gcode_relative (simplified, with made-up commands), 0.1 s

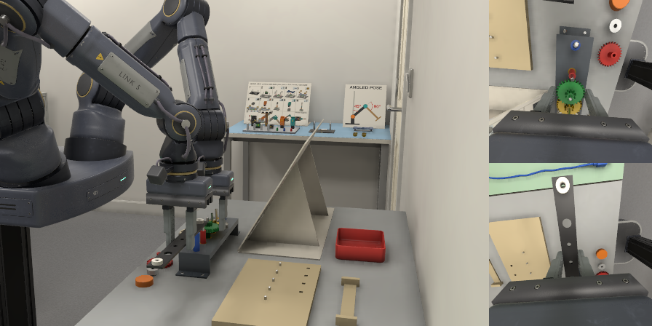R 449 -272 901, 0 0 -100, -100 0 0, 27. L 427 -32 858, 0 0 -100, -100 -1 0, 57. Base. Camera 790 -1205 1257, -23 95 -21, 97 23 1

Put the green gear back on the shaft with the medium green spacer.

T1 G91 G1 X0.0 Y0.0 Z0.0 A0.0 B0.0 C0.0 S0.0
T2 G91 G1 X0.0 Y0.0 Z0.0 A0.0 B0.0 C0.0 S71.1
